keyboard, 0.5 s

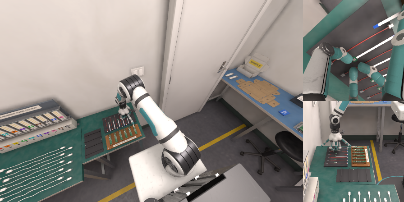R -250 913 555, 0 100 0, -91 0 -41, 18, tips 0 -17 132, 113 -37 129, 10 14 133, -10 14 133, -113 -36 129. Base. Camera 1731, 0 77 63, 100 0 0

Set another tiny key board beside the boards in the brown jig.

> f9 s1
